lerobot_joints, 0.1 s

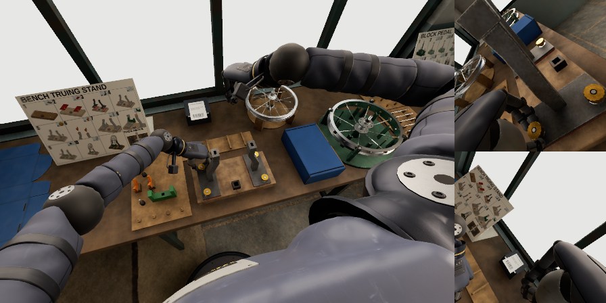R joints 62 73 -65 130 47 -58 50, 501 -240 376, 20 6 -98, 94 26 21, 0, tips 14 38 123, 19 49 125, 6 44 68, -10 41 60, -22 40 55. L joints 57 -6 -92 35 110 -48 -78, 513 -118 63, 0 -1 -100, 18 98 -1, 22, tips 19 -27 124, 24 -67 126, 5 -61 124, -10 -43 56, -22 -42 51. Torso joints 825. Base. Head -27 57. Camera 113 -32 773, 49 -25 -84, -45 -89 0
{"right_j1.pos": 61.8, "right_j2.pos": 72.9, "right_j3.pos": -65.0, "right_j4.pos": 130.3, "right_j5.pos": 47.4, "right_j6.pos": -57.7, "right_j7.pos": 49.6, "right_grip.pos": 0, "right_thumb_x.pos": 14.1, "right_thumb_y.pos": 37.9, "right_thumb_z.pos": 123.5, "right_index_x.pos": 18.8, "right_index_y.pos": 48.8, "right_index_z.pos": 124.9, "right_middle_x.pos": 6.2, "right_middle_y.pos": 44.0, "right_middle_z.pos": 68.4, "right_ring_x.pos": -10.1, "right_ring_y.pos": 41.2, "right_ring_z.pos": 60.4, "right_little_x.pos": -21.7, "right_little_y.pos": 39.6, "right_little_z.pos": 54.8, "left_j1.pos": 57.0, "left_j2.pos": -5.8, "left_j3.pos": -92.4, "left_j4.pos": 35.0, "left_j5.pos": 110.4, "left_j6.pos": -48.4, "left_j7.pos": -78.2, "left_grip.pos": 23, "left_thumb_x.pos": 18.7, "left_thumb_y.pos": -26.6, "left_thumb_z.pos": 124.3, "left_index_x.pos": 24.3, "left_index_y.pos": -66.7, "left_index_z.pos": 125.6, "left_middle_x.pos": 5.1, "left_middle_y.pos": -60.8, "left_middle_z.pos": 124.0, "left_ring_x.pos": -10.1, "left_ring_y.pos": -43.4, "left_ring_z.pos": 55.6, "left_little_x.pos": -21.9, "left_little_y.pos": -42.1, "left_little_z.pos": 51.1, "t1.pos": 825.0, "forward.pos": 0.0, "left.pos": 0.0, "turn_left.pos": 0.0, "pan.pos": -26.9, "tilt.pos": 56.8}

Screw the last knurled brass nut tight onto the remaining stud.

{"right_j1.pos": 61.8, "right_j2.pos": 72.9, "right_j3.pos": -65.0, "right_j4.pos": 130.3, "right_j5.pos": 47.4, "right_j6.pos": -57.7, "right_j7.pos": 49.6, "right_grip.pos": 0, "right_thumb_x.pos": 14.1, "right_thumb_y.pos": 41.3, "right_thumb_z.pos": 122.3, "right_index_x.pos": 18.0, "right_index_y.pos": 50.6, "right_index_z.pos": 124.8, "right_middle_x.pos": 6.2, "right_middle_y.pos": 44.0, "right_middle_z.pos": 68.3, "right_ring_x.pos": -10.2, "right_ring_y.pos": 41.4, "right_ring_z.pos": 60.3, "right_little_x.pos": -21.3, "right_little_y.pos": 39.6, "right_little_z.pos": 54.7, "left_j1.pos": 57.0, "left_j2.pos": -5.8, "left_j3.pos": -92.4, "left_j4.pos": 34.9, "left_j5.pos": 110.5, "left_j6.pos": -48.5, "left_j7.pos": -78.4, "left_grip.pos": 33, "left_thumb_x.pos": 16.7, "left_thumb_y.pos": -21.6, "left_thumb_z.pos": 124.3, "left_index_x.pos": 24.3, "left_index_y.pos": -72.7, "left_index_z.pos": 125.6, "left_middle_x.pos": 6.0, "left_middle_y.pos": -69.8, "left_middle_z.pos": 124.9, "left_ring_x.pos": -10.1, "left_ring_y.pos": -41.4, "left_ring_z.pos": 57.6, "left_little_x.pos": -21.9, "left_little_y.pos": -41.1, "left_little_z.pos": 53.1, "t1.pos": 825.0, "forward.pos": 0.0, "left.pos": 0.0, "turn_left.pos": 0.0, "pan.pos": -26.8, "tilt.pos": 56.8}
